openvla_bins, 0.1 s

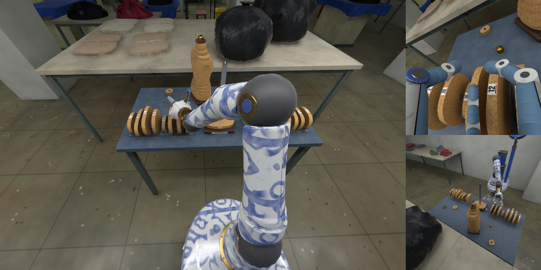R -138 -153 767, -40 -42 81, 56 59 58, 39, tips 0 -28 147, 24 13 146, -24 14 146. Base. Head -7 49. Camera 644, 0 -66 -75

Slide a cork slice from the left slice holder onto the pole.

113 127 131 122 128 110 69 128 128 128 128 128 128 128 128 128 128 128 128 128 128
